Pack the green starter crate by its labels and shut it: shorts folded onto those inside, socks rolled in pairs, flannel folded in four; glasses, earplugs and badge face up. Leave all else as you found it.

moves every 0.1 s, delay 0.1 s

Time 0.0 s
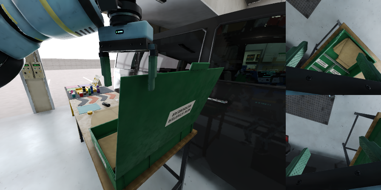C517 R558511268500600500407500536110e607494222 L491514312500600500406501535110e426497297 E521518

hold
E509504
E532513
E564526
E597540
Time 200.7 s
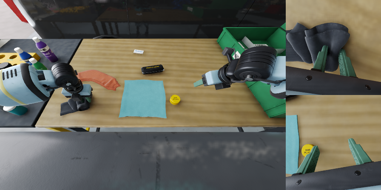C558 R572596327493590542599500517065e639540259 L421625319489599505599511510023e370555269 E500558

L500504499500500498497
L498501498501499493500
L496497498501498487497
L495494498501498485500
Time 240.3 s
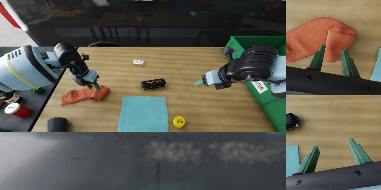C558 R573596327493590542599500517065e639540259 L435614333500600505597501476036e377556277 E500558

L519495495505500518500
L519494495505500518500
L518494495504500516500
L511496498502500510500
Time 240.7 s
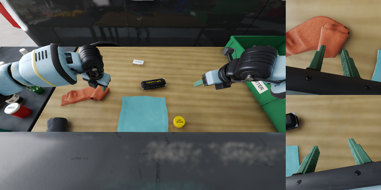C558 R572596327493590542599500517065e639540259 L443611331474596512593529477036e388555288 E500558

L503499499
hold
L500500500
L501502500500502500503
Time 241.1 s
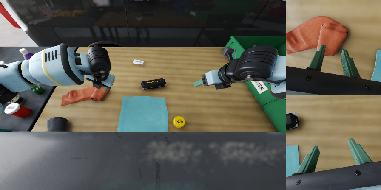C558 R572596327493590542599500517065e639540259 L445610330468594513591534477036e393555291 E500558

L500510500501506501500
L497518500501511502500
L496522500501513502500
L497522501501513501500
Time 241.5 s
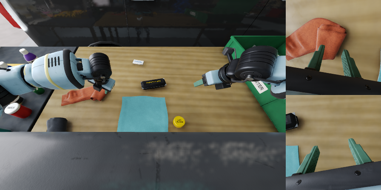C558 R572596327493590542599500517065e639540259 L444616330468593518587536467039e393556291 E500558

L497518501500508501500
L496513501500503501503
L496510502e499500499
L496509502500500499496
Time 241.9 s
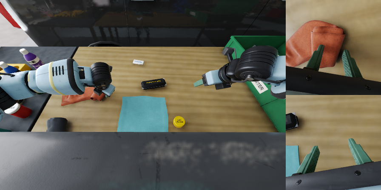C558 R572596327493590542599500517065e639540259 L443623331468592521583538459042e391559289 E500558

L497506502499500497500
L497503502498500495496
L497501502497500494500
L497502501497500494496
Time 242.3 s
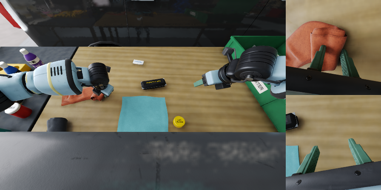C558 R572596327493590542599500517065e639540259 L441625332473594519585533458034e390559288 E500558

L498502501497500494500
L497501501497500494496
L497501501497500494500
L497502501497500495496
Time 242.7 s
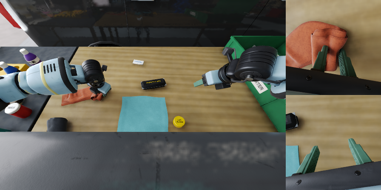C558 R572596327493590542599500517065e639540259 L440626332482597515587523457026e386559285 E500558

L497502502497500495500
L498502501498500495496
L498502501499500496500
L499502500499500498496
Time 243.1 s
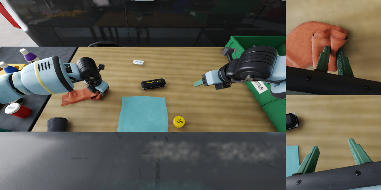C558 R572596327493590542599500517065e639540259 L439626333489599512589515456018e384559283 E500558

hold
L500502500500500500496
hold
L500502500500500500497
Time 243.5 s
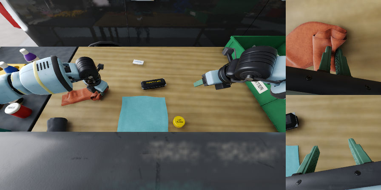C558 R572596327493590542599500517065e639540259 L439626333490599511589514456011e383559283 E500558

hold
L500502500500500500497
hold
hold
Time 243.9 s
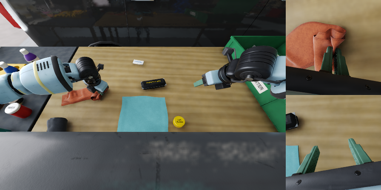C558 R572596327493590542599500517065e639540259 L439626333490599511589514456007e383559283 E500558

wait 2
L509501499499500499500
L519500498498501498500
L523499498499502498500
L523499498499502498500
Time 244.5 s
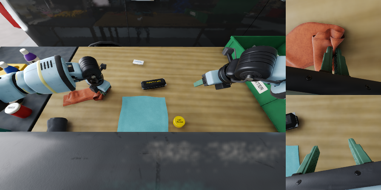C558 R573596327493590542599500517065e639540259 L444626333492599510589512455006e386560284 E500558

L522499498499502498500
L520498498498501497500
L511495499497499493500
L501493500495498489500
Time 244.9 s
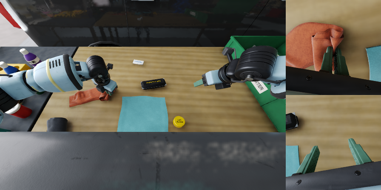C558 R572596327493590542599500517065e639540259 L453625332496600508588507453006e390561288 E500558

L495492500494497487500
L496492500493497486500
L496492501493497487500
L495492501494496487500
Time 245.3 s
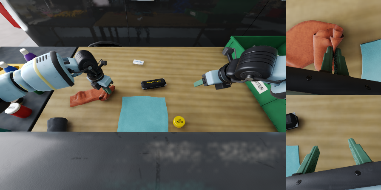C558 R572596327493590542599500517065e639540259 L452621332515599499589486457006e386561284 E500558

L493493500494494486500
L489494500495492486500
L488494501496490486506
L488494501495490486500e485499484
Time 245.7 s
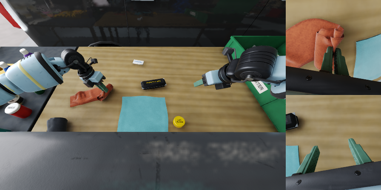C558 R572596327493590542599500517065e639540259 L448618332536593494588464469006e380562278 E500558

L488494501495491486500
L488494501496490487500
L487499501497489489500
L487504501499489491500
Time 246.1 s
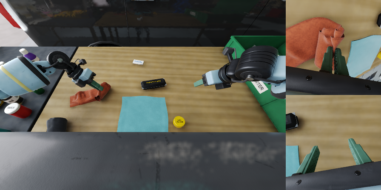C558 R572596327493590542599500517065e639540259 L442616332554584495583446485006e374562271 E500558

L487506501500489492500
L487506501499489492500
L486506501499489492500
L486507501499489492500
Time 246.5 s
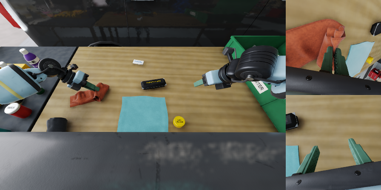C558 R572596327493590542599500517065e639540259 L436618333564576504576436499006e369563263 E500558

L488510501500490491500
L489514500501491490500
L493510500501494494500
hold
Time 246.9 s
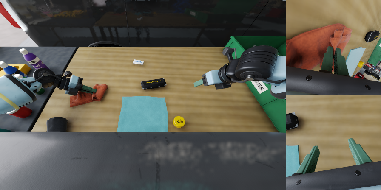C558 R572596327493590542599500517065e639540259 L431623333572567515567426509006e366565256 E500558

L501500500500500500500
hold
hold
L500501500499500501510
L499500500499500507503
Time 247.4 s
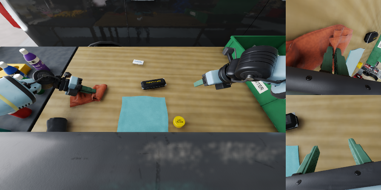C558 R572596327493590542599500517065e639540259 L431623333573567515566426509006e366565256 E500558

L499499500498500513506
L498497500498500515500
L497498499498500516510
L496500500498500516500
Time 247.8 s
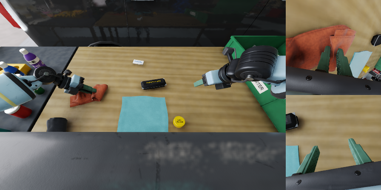C558 R572596327493590542599500517065e639540259 L430622333561578513577437511015e366562258 E500558

L496501500498500516506
L496502499498500515500
L495502500498500515506
L495502500498500515500
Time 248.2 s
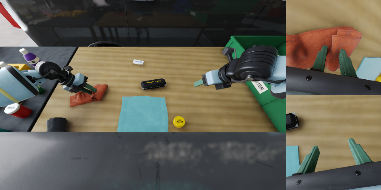C558 R572596327493590542599500517065e639540259 L429623333541590511590457512027e367560262 E500558

L496499500498500515500
L498492499498500514500
L501484500499500513500e507490514
L502480501499500512500
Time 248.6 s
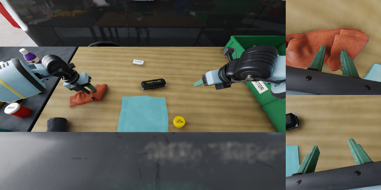C558 R572596327493590542599500517065e639540259 L427621333521598508597478514033e370558267 E500558

L504480501498500512503
L510487501497501514500
L516493502497501516500
L519495503498500518500
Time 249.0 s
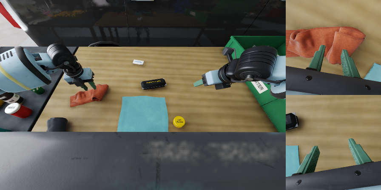C558 R572596327493590542599500517065e639540259 L429614333501600505599498513036e375555276 E500558

L520494503498500519500
L520493502497500518500
L518493502498500517500e536490528
L511496502499500511500e522490517
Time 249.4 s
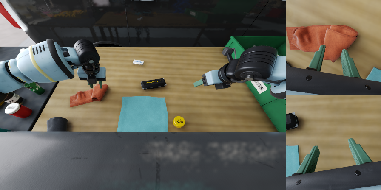C558 R572596327493590542599500517065e639540259 L438611334474597501596525513036e390554289 E500558

hold
L500501499
hold
L500502499500499500505
